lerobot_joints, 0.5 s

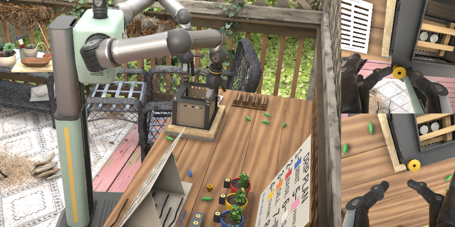R joints 109 20 -112 91 -68 23 97, 553 -62 218, -5 13 -99, 44 89 9, 35, tips 0 -27 145, 23 101 131, 0 25 146, -23 101 130. L joints 118 56 -122 126 -66 8 -121, 441 243 197, 5 -13 -99, -16 -98 12, 23, tips 0 23 145, 23 -78 145, 0 -18 145, -23 -78 145. Torso joints 772. Base. Camera 401 -1872 1113, -2 88 -47, 100 3 2
{"right_j1.pos": 108.9, "right_j2.pos": 20.4, "right_j3.pos": -111.7, "right_j4.pos": 90.6, "right_j5.pos": -68.4, "right_j6.pos": 22.8, "right_j7.pos": 97.2, "right_grip.pos": 28, "right_thumb_x.pos": 0.0, "right_thumb_y.pos": -27.1, "right_thumb_z.pos": 145.2, "right_index_x.pos": 23.0, "right_index_y.pos": 100.7, "right_index_z.pos": 131.0, "right_middle_x.pos": 0.0, "right_middle_y.pos": 25.5, "right_middle_z.pos": 146.5, "right_ring_x.pos": -23.0, "right_ring_y.pos": 101.4, "right_ring_z.pos": 129.9, "left_j1.pos": 118.5, "left_j2.pos": 56.1, "left_j3.pos": -122.1, "left_j4.pos": 126.2, "left_j5.pos": -66.5, "left_j6.pos": 8.0, "left_j7.pos": -121.1, "left_grip.pos": 19, "left_thumb_x.pos": 0.0, "left_thumb_y.pos": 22.7, "left_thumb_z.pos": 144.8, "left_index_x.pos": 23.0, "left_index_y.pos": -77.8, "left_index_z.pos": 145.4, "left_middle_x.pos": 0.0, "left_middle_y.pos": -18.3, "left_middle_z.pos": 145.1, "left_ring_x.pos": -23.0, "left_ring_y.pos": -77.7, "left_ring_z.pos": 145.0, "t1.pos": 772.0, "forward.pos": 0.0, "left.pos": 0.0, "turn_left.pos": 0.0}

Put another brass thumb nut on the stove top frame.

{"right_j1.pos": 109.8, "right_j2.pos": 30.0, "right_j3.pos": -121.7, "right_j4.pos": 88.6, "right_j5.pos": -64.6, "right_j6.pos": 23.5, "right_j7.pos": 67.5, "right_grip.pos": 30, "right_thumb_x.pos": 0.0, "right_thumb_y.pos": -29.1, "right_thumb_z.pos": 145.2, "right_index_x.pos": 23.0, "right_index_y.pos": 103.1, "right_index_z.pos": 129.0, "right_middle_x.pos": 0.0, "right_middle_y.pos": 27.1, "right_middle_z.pos": 146.5, "right_ring_x.pos": -23.0, "right_ring_y.pos": 101.9, "right_ring_z.pos": 129.4, "left_j1.pos": 122.2, "left_j2.pos": 58.7, "left_j3.pos": -120.2, "left_j4.pos": 126.2, "left_j5.pos": -71.0, "left_j6.pos": 12.0, "left_j7.pos": -110.8, "left_grip.pos": 27, "left_thumb_x.pos": 0.0, "left_thumb_y.pos": 27.7, "left_thumb_z.pos": 144.5, "left_index_x.pos": 23.0, "left_index_y.pos": -101.4, "left_index_z.pos": 130.7, "left_middle_x.pos": 0.0, "left_middle_y.pos": -25.0, "left_middle_z.pos": 146.1, "left_ring_x.pos": -23.0, "left_ring_y.pos": -100.3, "left_ring_z.pos": 130.5, "t1.pos": 772.7, "forward.pos": 0.1, "left.pos": 0.0, "turn_left.pos": 0.0}
